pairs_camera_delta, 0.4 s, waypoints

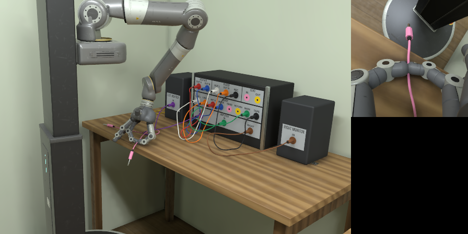R -176 121 1774, -24 97 -2, -92 -22 32, 0, tips 0 -13 156, 30 98 175, 0 4 159, -30 114 165. Camera 599, 3 -96 -27

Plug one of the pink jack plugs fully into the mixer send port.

position x=+4 y=-30 z=-1 rotation rx=-1.1 ry=+1.8 rz=-0.9 thumb thumb_x=+0 thumb_y=+17 thumb_z=-10 index index_x=+0 index_y=-3 index_z=+1 middle middle_x=+0 middle_y=-28 middle_z=-21 ring ring_x=+0 ring_y=-10 ring_z=+6
